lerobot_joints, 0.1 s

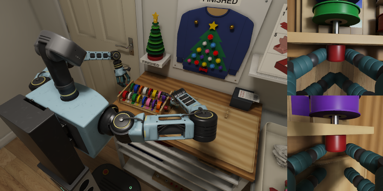R joints 102 67 -123 109 -113 29 -133, 564 -251 38, 59 29 -75, 78 4 63, 21, tips 18 -18 131, 19 20 131, -19 20 131, -19 -20 131. L joints 94 33 -109 69 -57 71 -146, 543 129 38, -15 -37 -92, -98 -6 18, 17, tips 18 17 130, 19 -16 130, -19 -5 130, -19 5 130. Torso joints 638. Base. Camera -219 -510 802, 63 40 -66, 51 -86 -4
{"right_j1.pos": 102.4, "right_j2.pos": 66.6, "right_j3.pos": -122.8, "right_j4.pos": 108.8, "right_j5.pos": -112.7, "right_j6.pos": 29.4, "right_j7.pos": -133.1, "right_grip.pos": 19, "right_thumb_x.pos": 18.3, "right_thumb_y.pos": -17.7, "right_thumb_z.pos": 131.2, "right_index_x.pos": 18.6, "right_index_y.pos": 19.6, "right_index_z.pos": 131.5, "right_middle_x.pos": -18.6, "right_middle_y.pos": 20.2, "right_middle_z.pos": 131.2, "right_ring_x.pos": -18.6, "right_ring_y.pos": -20.0, "right_ring_z.pos": 131.1, "left_j1.pos": 93.6, "left_j2.pos": 32.5, "left_j3.pos": -108.5, "left_j4.pos": 69.5, "left_j5.pos": -57.0, "left_j6.pos": 71.3, "left_j7.pos": -146.1, "left_grip.pos": 15, "left_thumb_x.pos": 18.1, "left_thumb_y.pos": 16.9, "left_thumb_z.pos": 130.2, "left_index_x.pos": 18.6, "left_index_y.pos": -15.9, "left_index_z.pos": 130.1, "left_middle_x.pos": -18.6, "left_middle_y.pos": -4.7, "left_middle_z.pos": 129.8, "left_ring_x.pos": -18.6, "left_ring_y.pos": 4.7, "left_ring_z.pos": 129.7, "t1.pos": 637.6, "forward.pos": 0.0, "left.pos": 0.0, "turn_left.pos": 0.0}

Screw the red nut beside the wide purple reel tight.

{"right_j1.pos": 97.1, "right_j2.pos": 70.8, "right_j3.pos": -120.1, "right_j4.pos": 113.2, "right_j5.pos": -133.9, "right_j6.pos": 23.7, "right_j7.pos": -119.8, "right_grip.pos": 19, "right_thumb_x.pos": 18.3, "right_thumb_y.pos": -18.2, "right_thumb_z.pos": 130.8, "right_index_x.pos": 18.6, "right_index_y.pos": 20.6, "right_index_z.pos": 131.5, "right_middle_x.pos": -18.6, "right_middle_y.pos": 15.2, "right_middle_z.pos": 131.2, "right_ring_x.pos": -18.6, "right_ring_y.pos": -15.0, "right_ring_z.pos": 131.1, "left_j1.pos": 90.5, "left_j2.pos": 26.2, "left_j3.pos": -107.0, "left_j4.pos": 56.3, "left_j5.pos": -50.9, "left_j6.pos": 81.6, "left_j7.pos": -149.8, "left_grip.pos": 2, "left_thumb_x.pos": 19.0, "left_thumb_y.pos": -7.8, "left_thumb_z.pos": 118.6, "left_index_x.pos": 18.6, "left_index_y.pos": 22.1, "left_index_z.pos": 105.1, "left_middle_x.pos": -18.6, "left_middle_y.pos": 30.4, "left_middle_z.pos": 101.8, "left_ring_x.pos": -18.6, "left_ring_y.pos": -30.3, "left_ring_z.pos": 101.7, "t1.pos": 637.6, "forward.pos": 0.1, "left.pos": 0.2, "turn_left.pos": 0.0}
